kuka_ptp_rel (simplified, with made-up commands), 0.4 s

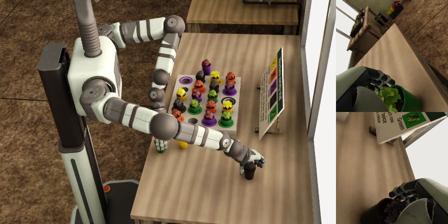R joints 103 41 39 75 13 -13 -76, 611 -281 51, 0 -1 -100, 84 55 0, 65, tips 12 0 105, 18 79 106, 3 78 105, -11 79 102. L joints 102 2 54 124 19 24 -72, 267 -98 51, 1 0 -100, -6 100 0, 65, tips 12 0 105, 18 -78 105, 3 -78 105, -11 -79 103. Torso joints 745. Base. Camera 356 -1461 1370, -2 76 -65, 100 -4 -8

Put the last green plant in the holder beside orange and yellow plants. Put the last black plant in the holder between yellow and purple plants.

R: PTP_REL {A1 -0.19, A2 -0.01, A3 -0.04, A4 -0.20, A5 -0.16, A6 -0.08, A7 -0.06}
R: GRIP(62.6)
R: SET_thumb({thumb_x -0.1, thumb_y 2.8, thumb_z 0.1})
R: SET_index({index_x 0.0, index_y -1.6, index_z 0.0})
R: SET_middle({middle_x -0.1, middle_y -3.5, middle_z 0.0})
R: SET_ring({ring_x 0.0, ring_y -3.7, ring_z 0.0})
L: PTP_REL {A1 -0.11, A2 0.17, A3 -0.05, A4 -0.17, A5 -0.23, A6 -0.29, A7 -0.18}
L: GRIP(61.2)
L: SET_thumb({thumb_x -0.1, thumb_y -2.5, thumb_z 0.0})
L: SET_index({index_x 0.1, index_y 3.2, index_z 0.0})
L: SET_middle({middle_x 0.0, middle_y 3.7, middle_z 0.0})
L: SET_ring({ring_x 0.0, ring_y 2.1, ring_z 0.0})
